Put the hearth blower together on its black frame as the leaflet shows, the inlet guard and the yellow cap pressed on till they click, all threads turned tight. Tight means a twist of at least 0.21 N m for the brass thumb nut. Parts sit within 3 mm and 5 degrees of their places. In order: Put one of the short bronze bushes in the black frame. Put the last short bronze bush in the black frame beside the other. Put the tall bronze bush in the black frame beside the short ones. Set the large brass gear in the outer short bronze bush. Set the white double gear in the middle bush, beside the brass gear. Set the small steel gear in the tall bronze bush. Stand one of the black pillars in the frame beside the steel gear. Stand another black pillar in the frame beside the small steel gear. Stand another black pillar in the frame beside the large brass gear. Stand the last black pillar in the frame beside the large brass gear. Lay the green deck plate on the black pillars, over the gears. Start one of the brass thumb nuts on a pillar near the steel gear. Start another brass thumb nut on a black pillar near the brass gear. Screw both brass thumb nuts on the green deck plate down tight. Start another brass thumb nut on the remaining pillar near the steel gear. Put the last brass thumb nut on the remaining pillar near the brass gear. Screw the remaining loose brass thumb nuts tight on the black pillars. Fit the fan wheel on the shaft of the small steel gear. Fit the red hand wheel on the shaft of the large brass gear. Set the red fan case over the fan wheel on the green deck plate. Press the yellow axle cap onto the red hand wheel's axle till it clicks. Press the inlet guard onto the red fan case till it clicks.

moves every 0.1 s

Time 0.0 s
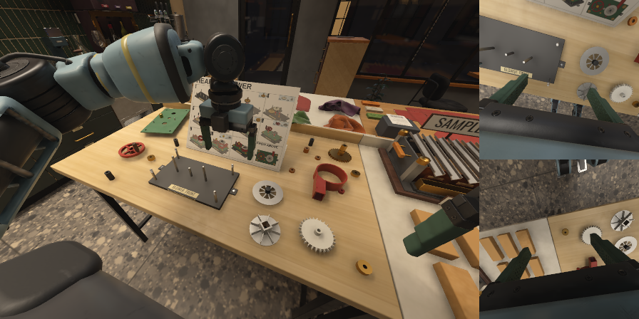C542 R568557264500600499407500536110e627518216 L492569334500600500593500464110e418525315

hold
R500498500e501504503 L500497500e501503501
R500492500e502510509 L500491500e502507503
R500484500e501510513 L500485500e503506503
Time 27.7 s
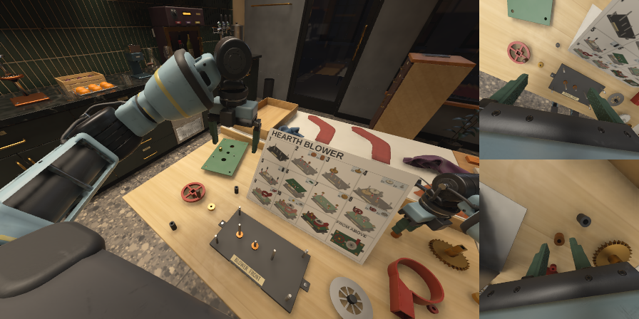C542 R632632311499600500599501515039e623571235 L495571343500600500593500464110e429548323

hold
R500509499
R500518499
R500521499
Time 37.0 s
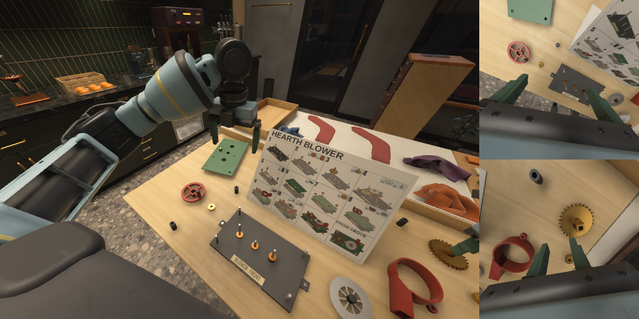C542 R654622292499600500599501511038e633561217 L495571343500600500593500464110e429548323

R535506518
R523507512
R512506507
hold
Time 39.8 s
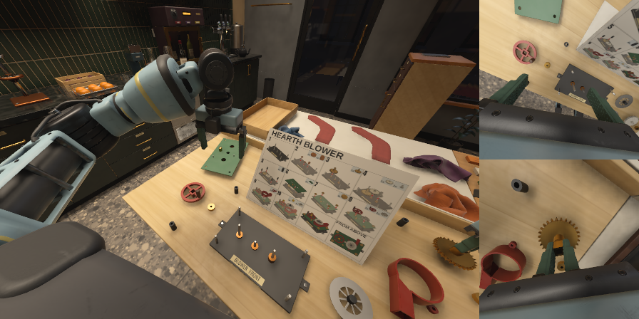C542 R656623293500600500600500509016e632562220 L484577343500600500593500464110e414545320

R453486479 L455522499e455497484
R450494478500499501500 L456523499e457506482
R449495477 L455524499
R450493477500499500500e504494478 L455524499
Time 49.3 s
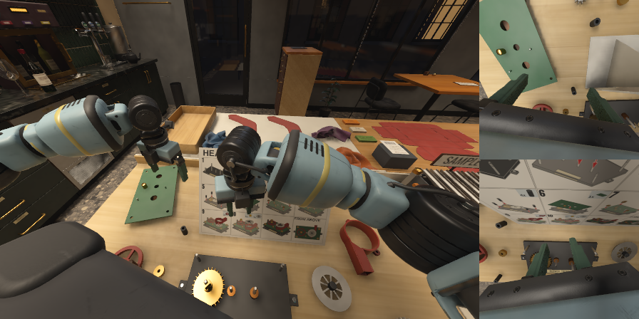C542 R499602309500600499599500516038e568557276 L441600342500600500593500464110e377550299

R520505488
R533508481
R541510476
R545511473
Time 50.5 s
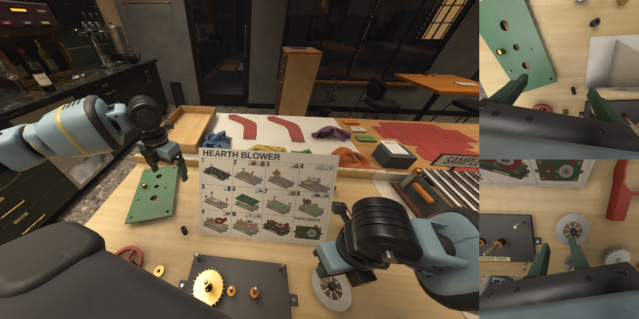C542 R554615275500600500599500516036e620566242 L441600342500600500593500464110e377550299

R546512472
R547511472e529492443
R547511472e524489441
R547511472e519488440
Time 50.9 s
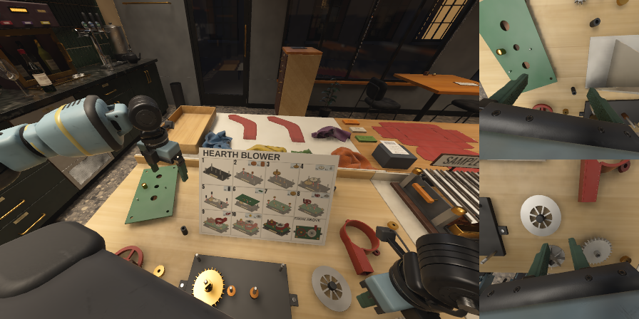C542 R574621263500600500599500516036e632563217 L441600342500600500593500464110e377550299

R546511472
R546511472
R543511474
R533511480
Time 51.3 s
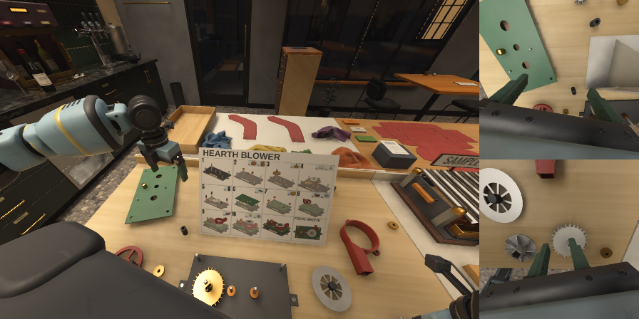C542 R593625252500600500599500516036e636558192 L441599342500600500593500464110e377550299

R521510488
R510506495
hold
hold
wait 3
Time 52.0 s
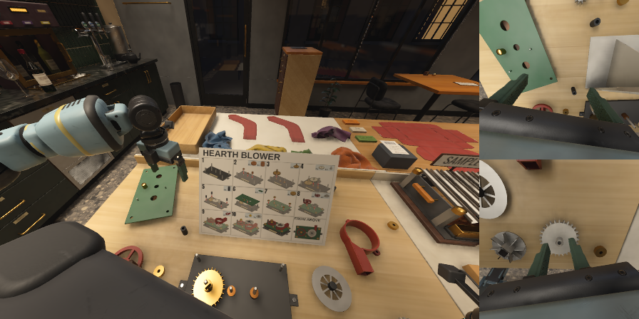C542 R597627250500600500599500516036e636556186 L441600342500600500593500464110e377550299

R499500501
hold
hold
hold
R501508497
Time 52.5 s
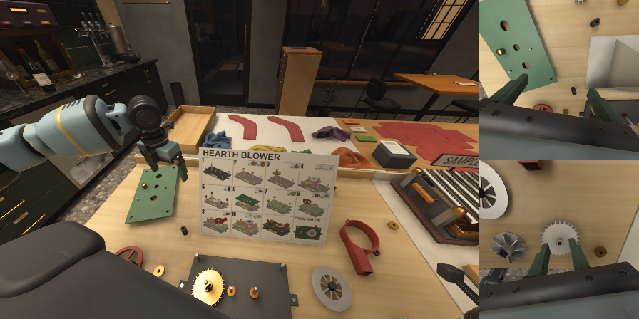C542 R597627250500600500599500516036e636556186 L441600342500600500593500464110e377550299

R501516494501500500500
R501519495
R500517498
R500510500
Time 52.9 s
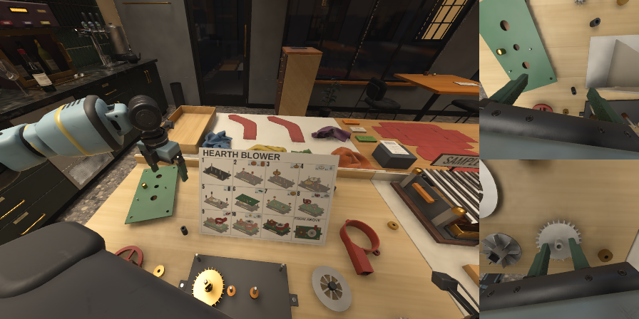C542 R597633248500600500599500516036e636558185 L441600342500600500593500464110e377550299

R500504500
hold
R500500500500500500465
hold
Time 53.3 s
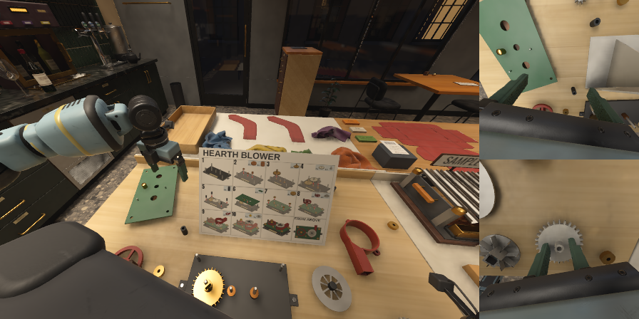C542 R597635248500600500599500516027e636558185 L441600342500600500593500464110e377550299

hold
hold
hold
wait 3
R494492501 L504504508500503500460
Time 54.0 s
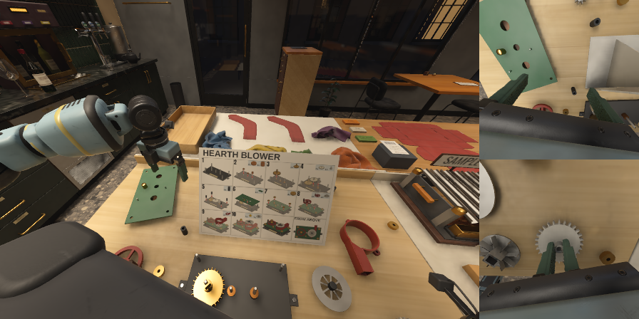C542 R597635248500600500599500516015e636558185 L441600342500600500593500464110e377550299

R486486503 L508509519500506500460
R471485507 L514516531500509500460
R457487510e500511537 L518521539500511500460
R450488512e497514549 L520523544500513500460
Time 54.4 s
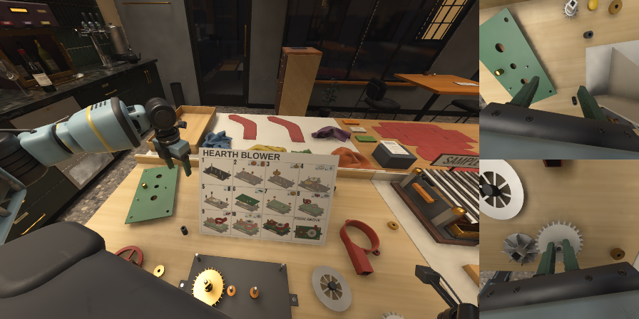C542 R585630251500600500599500516015e636561194 L446606354500600499588500452064e386553307

R449488513 L520523545501513500474
R448488512 L520523545501513500500
R448488511 L520523545501514499500
R448489511e476514561 L520523544501514499500e548507519
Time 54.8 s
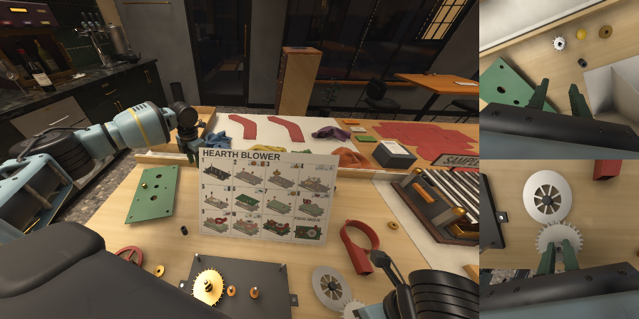C542 R566625255501600500599499516015e631569219 L454614371500600499578500438038e404557316

R448488512e470511560 L518524540501512500500e549506516
R448488512e465509558 L513522528501508500500
R448488512e460508555 L506521513501504500500
R448488512500499501500e457503551 L501512505
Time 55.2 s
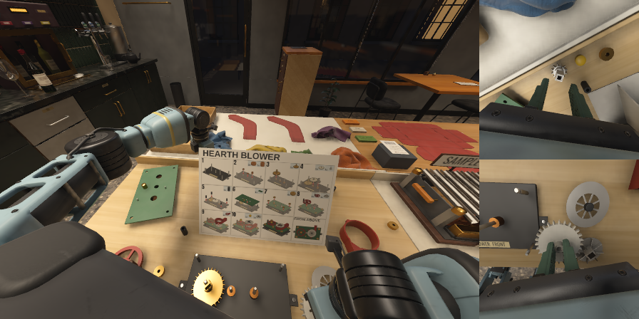C542 R541620261501600500599499516015e615573244 L460625385500600499568499427038e420560321

R447488511e455490550
R448488511e453486545
R449488512e451488538
R449487512e451481534
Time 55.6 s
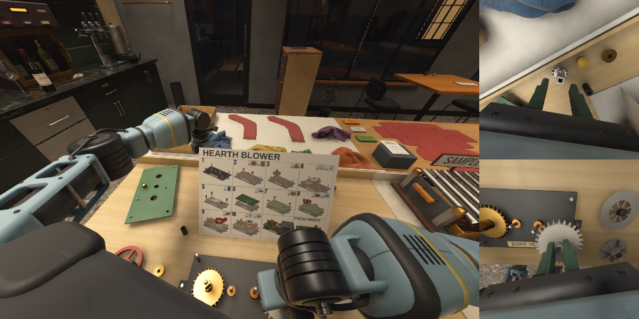C542 R519614266500600500599500517015e595568264 L460626386500600500568500426038e420561321

R449488511e450480529 L500501499
R449491511
R453496510
R469506507
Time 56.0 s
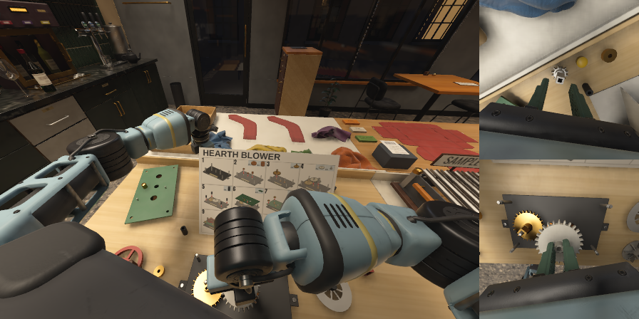C542 R500611270500600500599500517015e574563274 L460626385500600500568500426038e420561321

R487515504
R498512502
R500504500
hold
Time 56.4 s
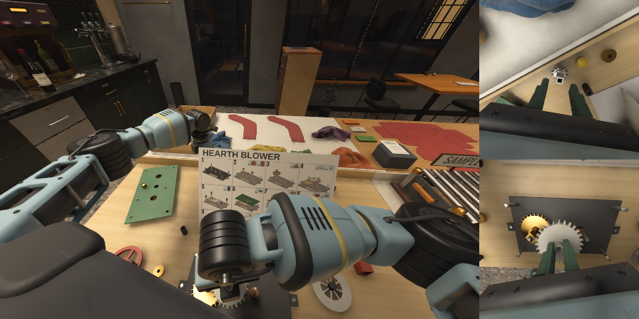C542 R493615272500600500599500517015e571565274 L460626385500600500568500427038e420561321

hold
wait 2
R501500500
hold
hold
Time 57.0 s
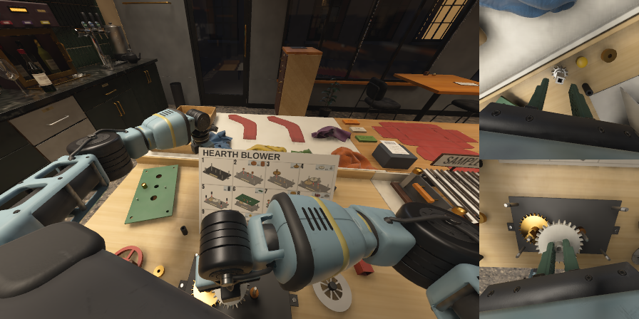C542 R494615272500600500599500517015e571565274 L460626385500600500568500427038e420561321

hold
R499505500500502499500 L501506501500502500500
R499510500500504499500 L502512501500503500500
R499514500 L502518501500503500500
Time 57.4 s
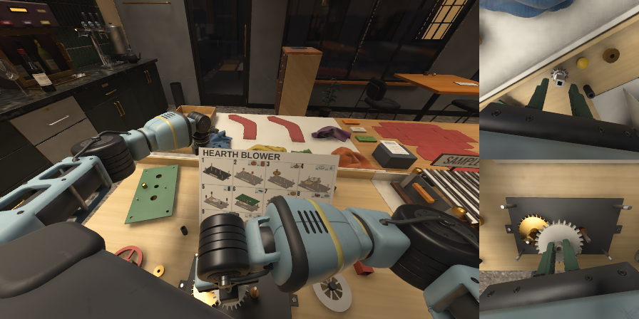C542 R493618272501600500599499513015e570566274 L461630386500600500566500425038e421562321

R500516500 L502519501500502500500
R500515500 L501517500
R500511500 L500512500500501500462
R500512500
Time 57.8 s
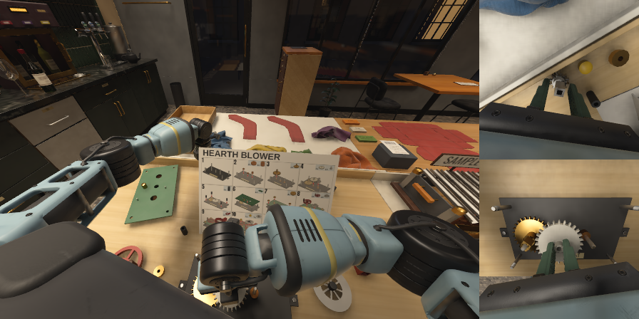C542 R493623272501600500599499513015e570569273 L461636386500600500564500423034e424565320

R500514500 L500502500
R500513500
R500510500
R500508500
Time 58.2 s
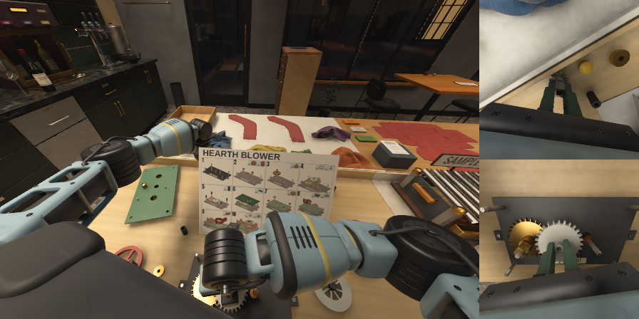C542 R493629272501600500599499513015e570572272 L461636386500600500564500423015e424566320

R500507500
R500504500
hold
hold
R500501500500500500521
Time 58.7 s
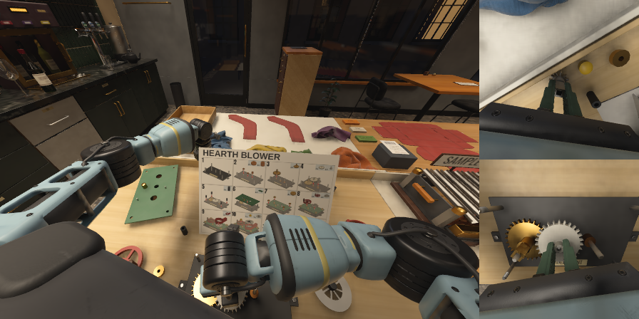C542 R493630272501600500599499513015e570573272 L461636386500600500564500423015e424566320

hold
hold
hold
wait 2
R501489500 L497492496
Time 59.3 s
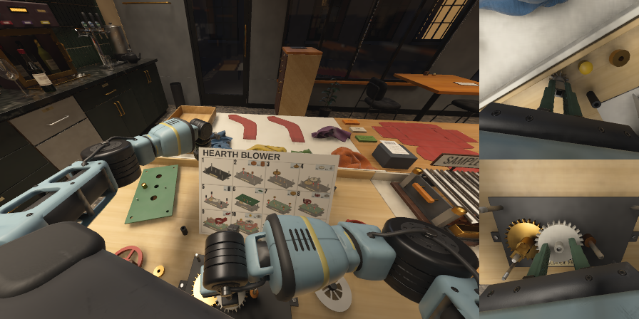C542 R493630272501600500599499513036e570573272 L461636386500600500564500423015e424566320

R503477500 L493484490
R513468500 L485479478501500500500
R525464500 L478481466e448488487
R539470501 L474480460
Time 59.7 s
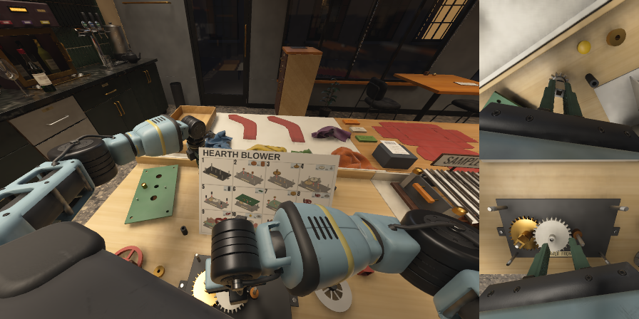C542 R499618272501600501599499513036e576567272 L455629377499600501564501423015e408562317

R548481502 L473480459
R554488502 L472480458
R555490501 L472480457
R554490501 L473480457
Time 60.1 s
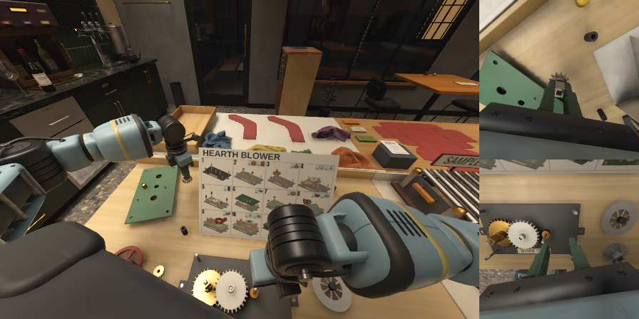C542 R521611273500600500599500513036e597562264 L443621359500600501564501423015e387558307

R554490502e548487466 L474480457
R555490502e545485463 L483482454499501500500
R555490501 L496484452
R555490501 L514490455
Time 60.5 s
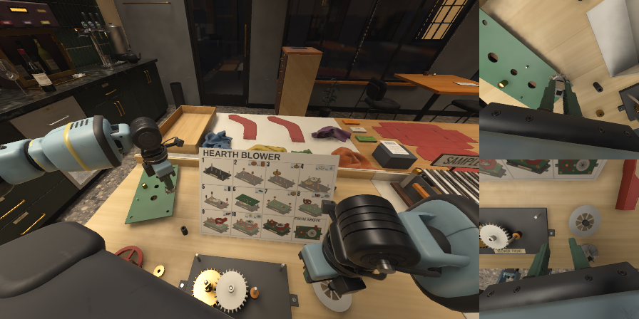C542 R542608273500600500599500513036e617557248 L436614342500600500564500423015e374553295

R555489502 L530494460e503497504
R555490502 L539498462
R555490502 L541498464500500501500
R553491501 L541499464
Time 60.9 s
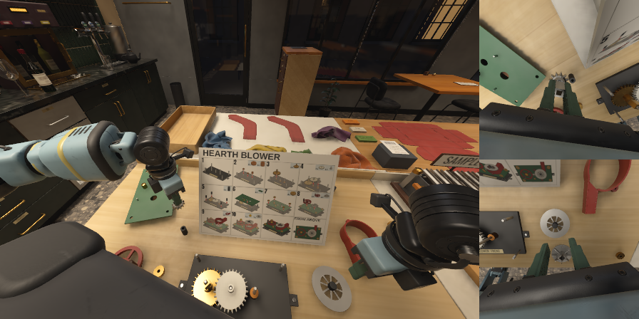C542 R568603274500600500599500513036e630553228 L451611322500600500564500423015e378554299

R552490502 L541499464
R541492501 L541500464
R528495501 L541500465e536508525
R515498501 L541499465500501499500e543506525
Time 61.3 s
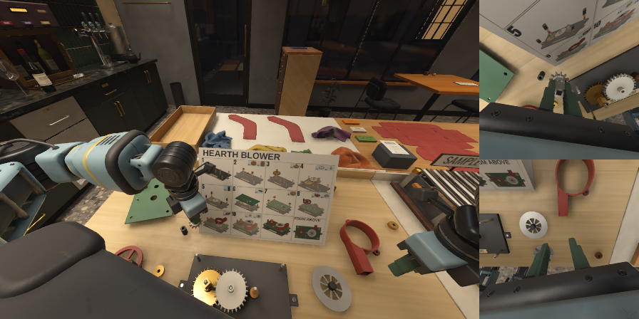C542 R585599275500600500599500513036e634551215 L469611307499600500564500423015e392558310

L541499465e548506524
L540500464
L541499464
L541499464
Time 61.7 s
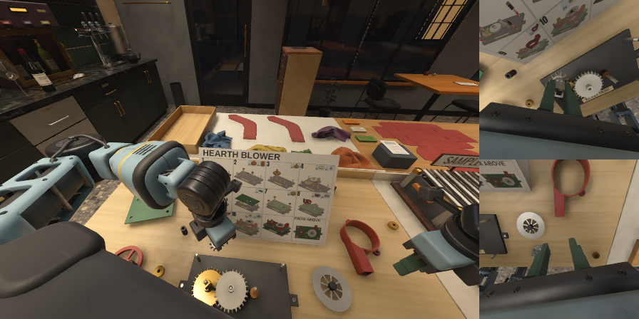C542 R587599275500600500599500513036e635551214 L486611291500600500563500423015e415561319

L541499464
L540499464
L538499466500501500500
L529501473
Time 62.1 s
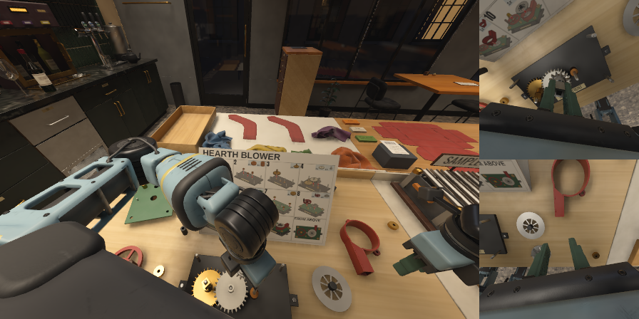C542 R587599275500600500599500513036e635551215 L503611276499600500563501422015e442564321

L519502483e528501496
L510502492e513499498
hold
hold
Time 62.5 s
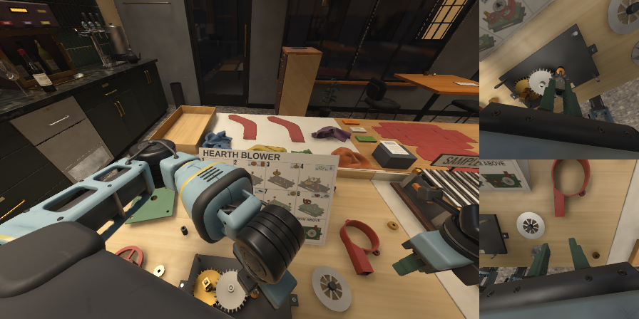C542 R587599275500600500599500513036e635551215 L508612272500600500563500422015e450565320

hold
hold
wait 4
L500504498500500499500
L500508495
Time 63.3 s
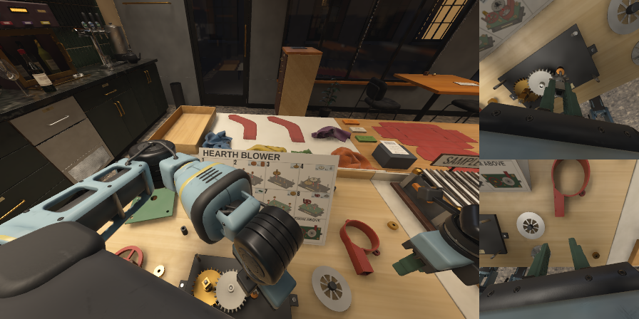C542 R587599275500600500599500513036e635551215 L508613271501600500563500422015e449565320

L500510495500500499500
L500510498
L500511500
L500512500
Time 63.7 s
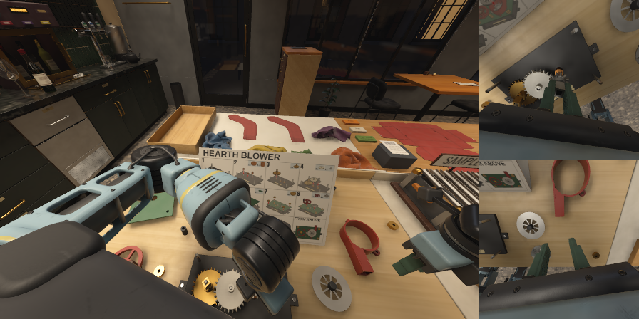C542 R587599275500600500599500513036e635551215 L508618270501600500562499422015e449568320

L500518500
L500522500
L500518500
L500512500
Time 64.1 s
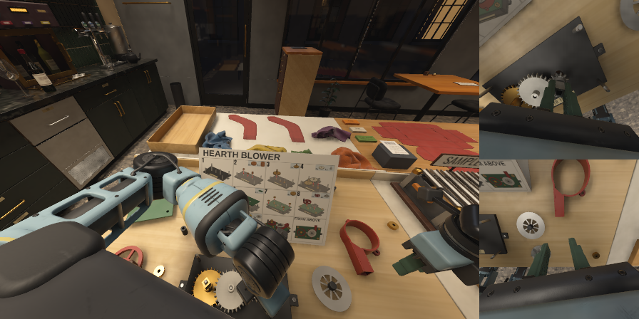C542 R587599275500600500599500513036e635551215 L508625270501600500562499422015e448573318

L500508500
L500507500
hold
L500501500
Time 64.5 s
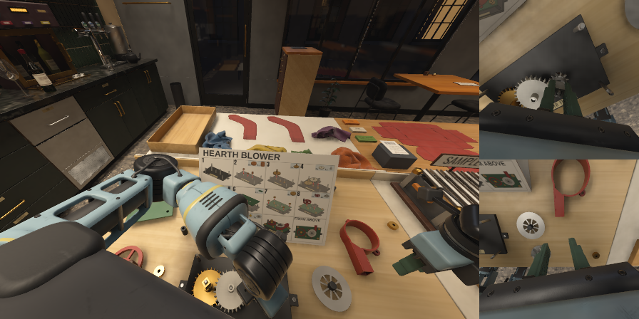C542 R587599275500600500599500513036e635551215 L508628270501600500562499422015e447575318

hold
hold
L500500500500500500523
hold
hold
